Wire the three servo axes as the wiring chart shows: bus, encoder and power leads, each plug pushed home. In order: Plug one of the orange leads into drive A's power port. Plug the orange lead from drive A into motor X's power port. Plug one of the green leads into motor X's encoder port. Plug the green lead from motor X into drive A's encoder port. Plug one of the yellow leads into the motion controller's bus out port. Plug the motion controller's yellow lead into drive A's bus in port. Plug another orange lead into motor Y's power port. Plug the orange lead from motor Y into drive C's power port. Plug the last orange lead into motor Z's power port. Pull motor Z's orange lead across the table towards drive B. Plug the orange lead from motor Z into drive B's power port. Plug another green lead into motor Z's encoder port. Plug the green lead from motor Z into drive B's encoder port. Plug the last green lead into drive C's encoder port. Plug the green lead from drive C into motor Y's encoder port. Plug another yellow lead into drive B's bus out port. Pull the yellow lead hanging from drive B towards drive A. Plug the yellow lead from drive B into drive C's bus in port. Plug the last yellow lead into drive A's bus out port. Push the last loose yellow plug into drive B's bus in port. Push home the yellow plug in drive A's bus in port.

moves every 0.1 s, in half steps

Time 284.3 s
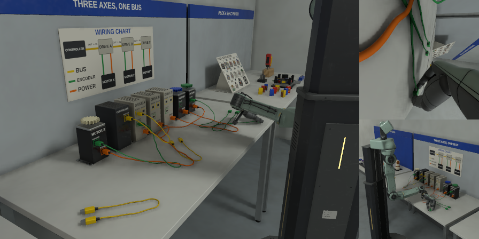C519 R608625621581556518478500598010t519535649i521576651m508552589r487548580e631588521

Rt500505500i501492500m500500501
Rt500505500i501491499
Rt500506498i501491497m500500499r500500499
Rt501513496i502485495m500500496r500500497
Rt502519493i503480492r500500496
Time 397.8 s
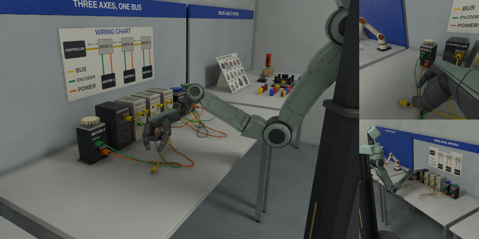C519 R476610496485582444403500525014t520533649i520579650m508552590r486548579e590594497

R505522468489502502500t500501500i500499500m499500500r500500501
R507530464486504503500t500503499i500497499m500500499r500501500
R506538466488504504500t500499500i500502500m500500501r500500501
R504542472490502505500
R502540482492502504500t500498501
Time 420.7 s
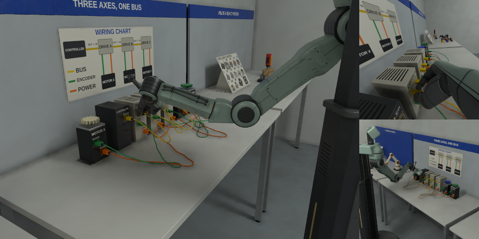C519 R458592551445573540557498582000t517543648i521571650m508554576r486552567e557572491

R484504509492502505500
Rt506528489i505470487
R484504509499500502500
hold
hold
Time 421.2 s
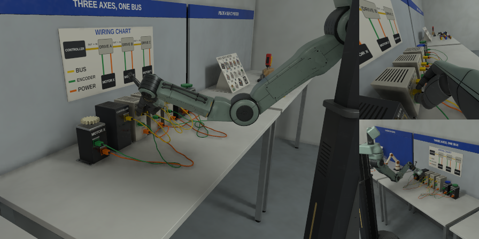C519 R457592552444573539559503580000t515543647i521571650m508554576r486552567e556571492

R492504505502492501500t504514496i503484495
R499504504503488499500t500499500i500499500
R501504503503488499500i500501500
R504504499504490499500
R504504499503494499500t500501500i500501500
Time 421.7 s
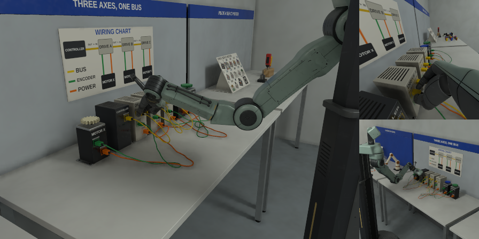C519 R458592552442573536552500585004t516540648i521573650m508554576r486552567e560575492

Rt499500500
Rt499496499i499505499m500500501r500500501
Rt502494499i499506499m500500502r500498505
R502500501t503494500i499504500m500499508r500499506
Rt504497501m500499505r500499506
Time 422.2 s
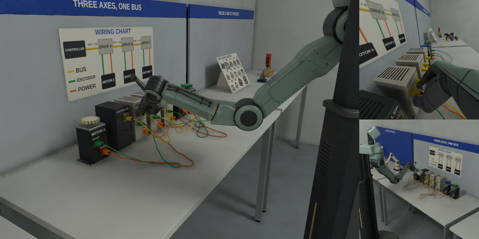C519 R458592552442573535552500586012t518534648i521577650m508553581r486551573e560575492

R505496498t502500501m499499508r500499506
R511490493m499500506r500498505
R519484490m500500506r500498504
R524480487
R521480489
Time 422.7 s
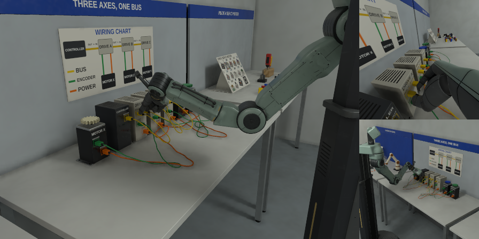C519 R462589550441573535552500586011t519535648i520578650m508552589r486548579e563578491

R516484491r500500501
R509490493
R503496497
hold
hold
R510488495t501498500i500501500
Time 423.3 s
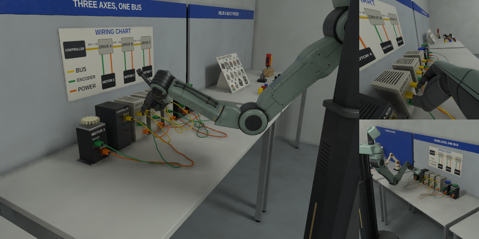C519 R464587548442573535552500586011t519535648i520578650m508552589r486548580e564579490

R521478489t500495500i499505499
R534470483t500491500i499508499
R544464478t500490500i499510500
R558460475t500489500i499511500
R569458470t500490500i500510500
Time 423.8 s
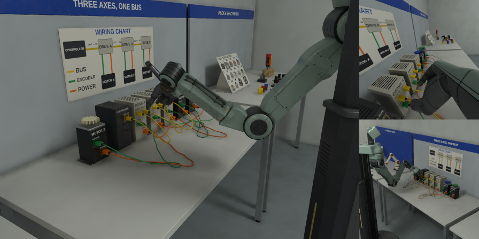C519 R475578543441573535552500586029t519523648i519589650m508552589r486548580e569583488

R569462470
R565470473
R555476478
R545480482
R535486487
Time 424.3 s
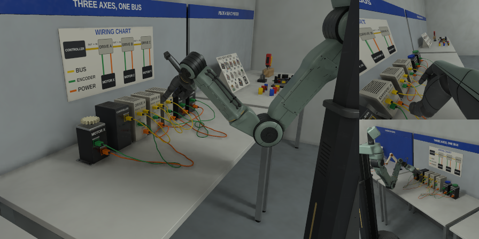C519 R491570536441573535552500586038t519517648i520596650m508552589r486548580e576588484

R525492490
R513494494
hold
hold
hold
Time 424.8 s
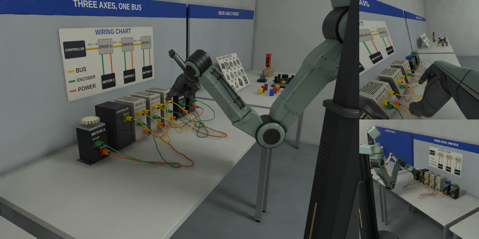C519 R495568534441573535552500586038t519517648i520596650m508552589r486548580e577589484

hold
hold
hold
hold
hold
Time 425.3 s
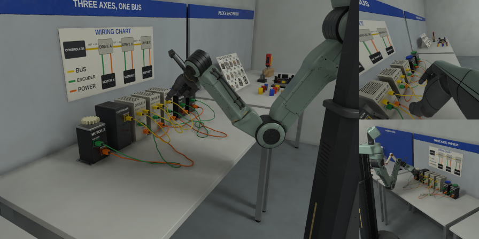C519 R495568534442573535552500586038t519517648i520596650m508552589r486548580e577589484

hold
hold
hold
hold
hold
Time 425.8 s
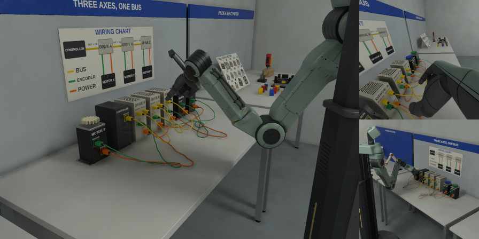C519 R495568534442573535552500586038t519517648i520596650m508552589r486548580e577589484

done
